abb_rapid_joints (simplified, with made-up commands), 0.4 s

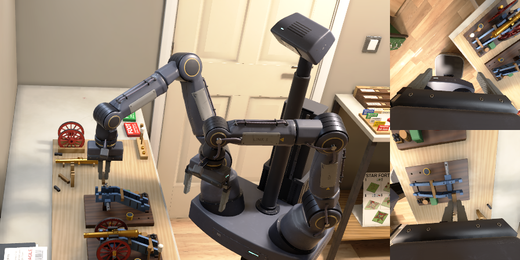R joints 54 9 31 96 -25 69 -59, 372 -439 141, 0 0 -100, 68 -73 0, 9. L joints -49 31 0 78 -13 86 51, 372 -65 251, 0 0 -100, 0 -100 0, 110. Torso joints 476. Base. Camera 1512 482 1208, -76 -41 -50, -54 83 14
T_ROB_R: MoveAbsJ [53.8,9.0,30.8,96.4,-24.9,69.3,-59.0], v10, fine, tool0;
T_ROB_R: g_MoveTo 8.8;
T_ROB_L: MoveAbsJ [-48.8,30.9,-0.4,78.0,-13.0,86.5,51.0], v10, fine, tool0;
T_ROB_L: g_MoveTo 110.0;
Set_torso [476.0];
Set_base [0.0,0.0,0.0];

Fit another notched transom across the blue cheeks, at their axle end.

T_ROB_R: MoveAbsJ [49.6,14.4,31.7,94.1,-28.7,69.2,-54.0], v100, fine, tool0;
T_ROB_R: g_MoveTo 0.0;
